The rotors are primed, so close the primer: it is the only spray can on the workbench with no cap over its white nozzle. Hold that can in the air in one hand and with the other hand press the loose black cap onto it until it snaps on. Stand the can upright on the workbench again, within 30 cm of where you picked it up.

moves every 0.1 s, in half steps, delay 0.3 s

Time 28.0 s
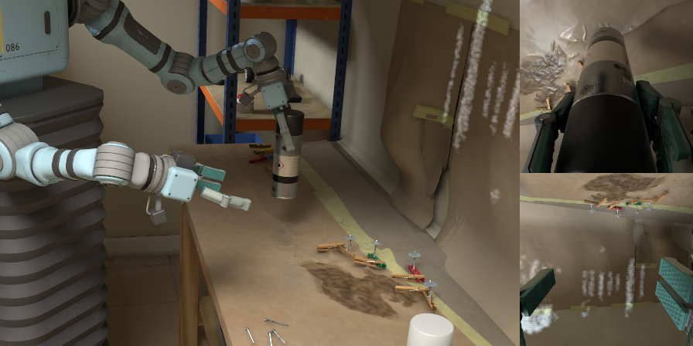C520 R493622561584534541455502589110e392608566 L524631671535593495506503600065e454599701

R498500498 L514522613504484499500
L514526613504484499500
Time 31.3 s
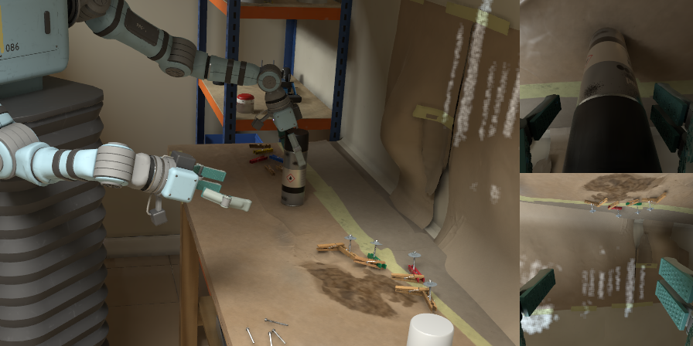C520 R493622560584534541455502589110e392608565 L531657722537593508481500598100e451592714

L468428494498502502500
L472436493
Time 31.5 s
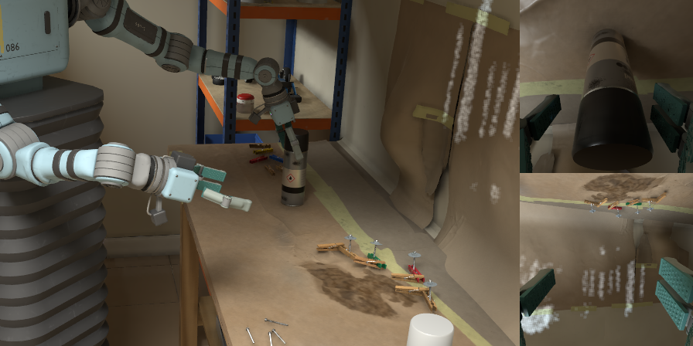C520 R493622560584534541455502589110e392608565 L529652721537592508481499598100e448590720

L477448496
L487470494e522384506
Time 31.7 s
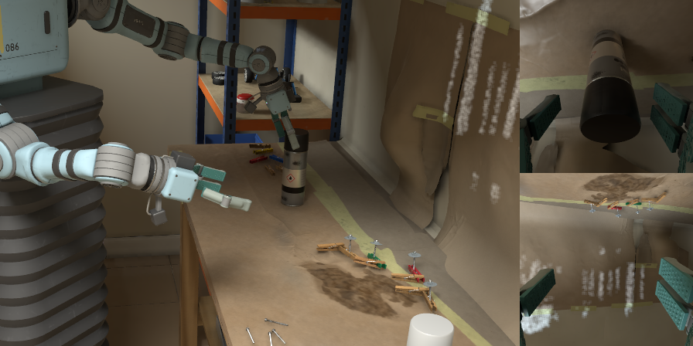C520 R493622560584534542455502589110e392608565 L526644721538592508481499598100e445583727

Le515440495
hold
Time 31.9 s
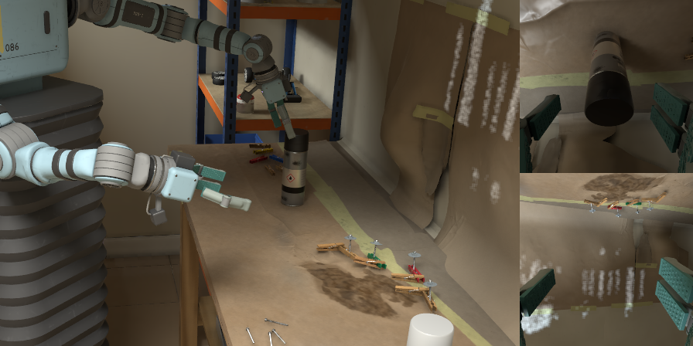C520 R493622560584534542455502589110e392608565 L523639721538592508481499598100e444572732

hold
L498500500
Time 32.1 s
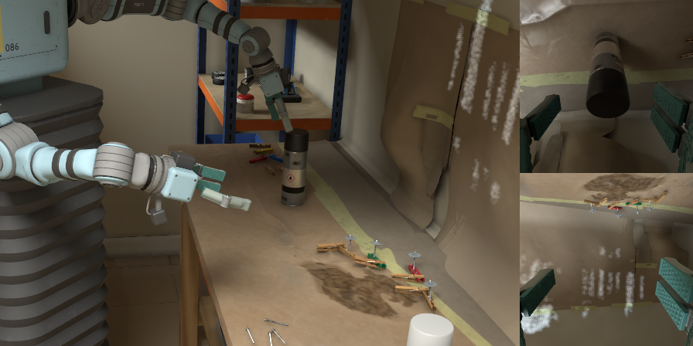C520 R493622560584534541455502589110e392608565 L521634720538592508481499598100e446558733

hold
L498494490e496510503
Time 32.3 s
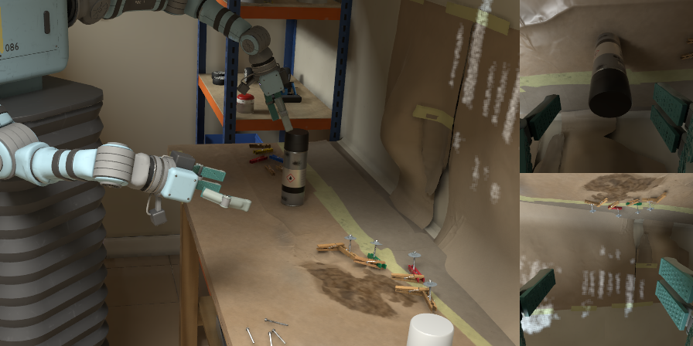C520 R493622560584534541455502590110e392608565 L521633720537592508481499598100e447556732

L498478462e489544504
L499462435
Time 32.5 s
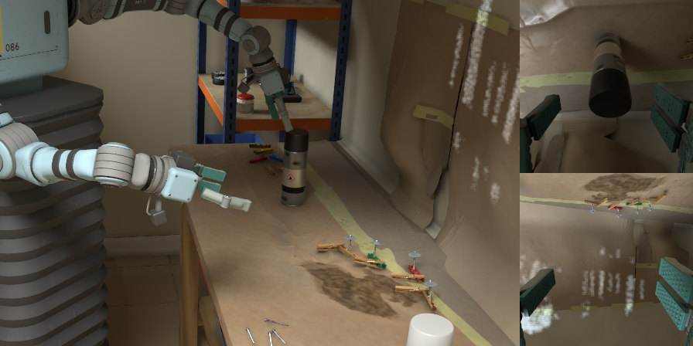C520 R493622560584534541455502590110e392608565 L521633720537593508481499598100e447556732

L500452416
L501450414
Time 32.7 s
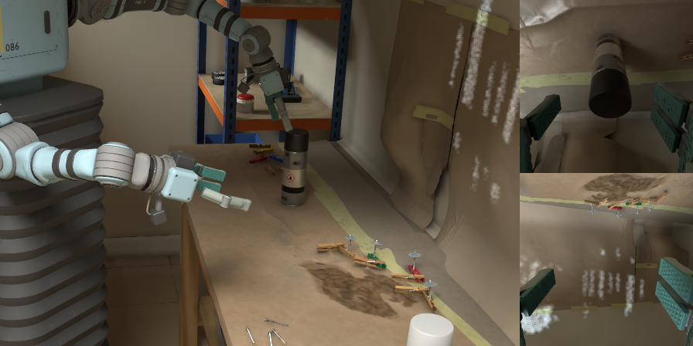C520 R493622560584534541455502590110e392608565 L521633720537593508481499598100e447557732

L501456424
L502466440
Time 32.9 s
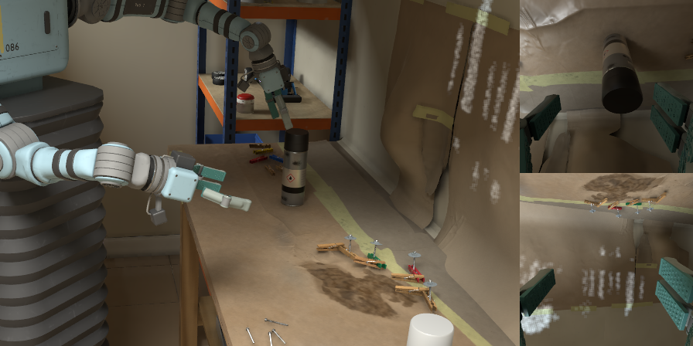C520 R493622560584534541455502589110e392608565 L521629713537593507481500598100e446564732

L502484469
L500494488
